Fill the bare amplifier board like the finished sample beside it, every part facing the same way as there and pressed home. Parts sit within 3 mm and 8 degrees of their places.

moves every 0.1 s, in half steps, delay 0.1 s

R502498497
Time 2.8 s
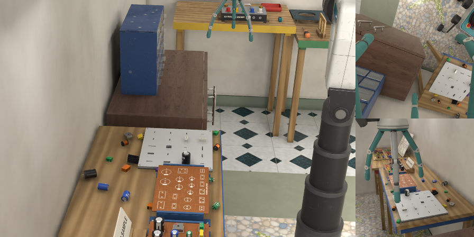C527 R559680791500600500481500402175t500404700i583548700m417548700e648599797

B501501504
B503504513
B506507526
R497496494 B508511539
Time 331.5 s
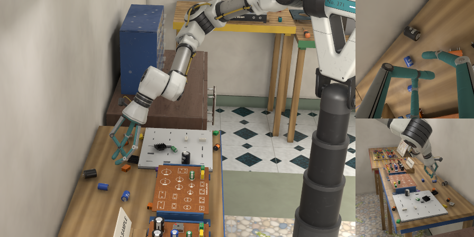C527 R450742649450582473581555519046t500537672i521512700m477513700e528653743

R447540512500496553500
R462540511501498539500
R477534508500498525500
R489520503
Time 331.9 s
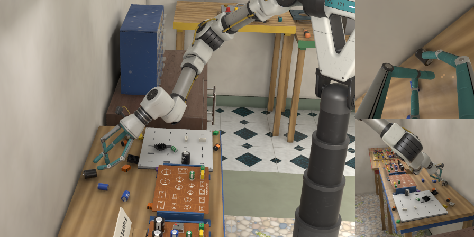C527 R437748650427562471559578521046t500537672i521512700m477513700e537667740

hold
hold
hold
Rt500493507i504503500m498501500
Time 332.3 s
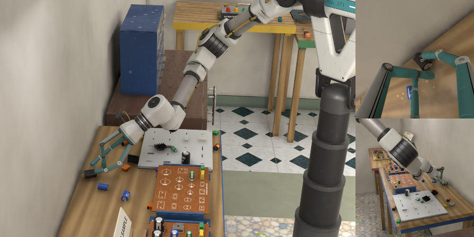C527 R435750651424558470554581521046t500537672i521512700m477513700e540671739

hold
hold
hold
hold
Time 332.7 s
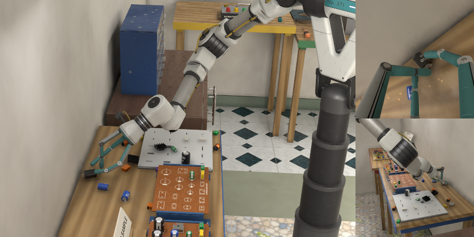C527 R435750651424558470554581521046t500530679i525514700m475515700e540671739

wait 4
R503508499497500510500
R504522500493500517500
R508534502494498515500
R508530502
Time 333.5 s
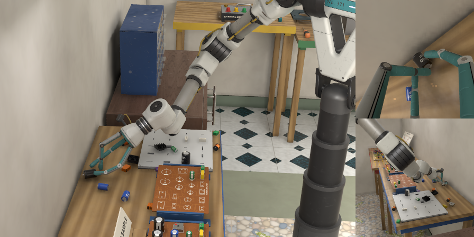C527 R435752651421553469550585519046t500530679i525514700m475514700e543675737

R506520501
R503510499
hold
R502498501
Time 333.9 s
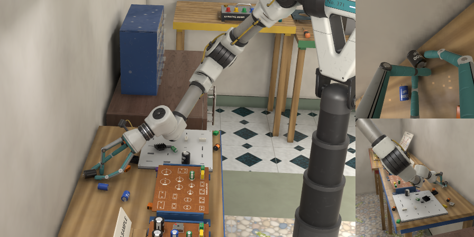C527 R436756651420551468547586519046t500530679i525514700m475514700e547680735

hold
hold
Ri488493501m512492501
hold
Ri487492500m513492500
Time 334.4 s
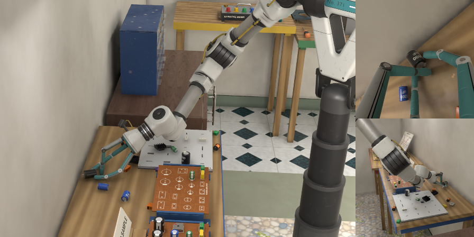C527 R436756651420551468547586519038t500530679i520511701m480511701e547680735

Ri484492498m517493498
Ri482493497m519494496
Ri482495497
Ri482497496m518497496
